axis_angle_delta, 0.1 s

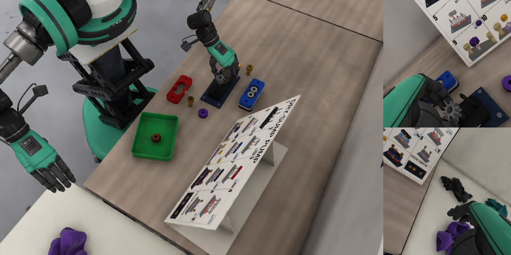R 462 -479 207, 0 0 -100, 100 0 0, 96, tips 15 -12 123, 21 106 124, 4 106 125, -13 107 122, -28 104 102. L 526 135 82, 5 0 -100, -99 -11 -5, 22, tips 15 -28 124, 21 -66 125, 4 -63 125, -11 -82 125, -26 -84 109. Base. Camera 953 -508 997, -34 39 -86, 74 67 1

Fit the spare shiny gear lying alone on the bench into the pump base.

right position: 0.0 0.0 0.0; thumb: 0.0 0.0 0.0
left position: -0.1 -0.1 -0.6; gripper: 0.7; thumb: 0.1 -1.5 -0.4; index: -0.1 1.2 -0.3; middle: 0.0 0.6 -0.1; ring: 0.0 0.0 0.0; little: 0.0 0.0 0.0
base: 0.0 0.0 0.0
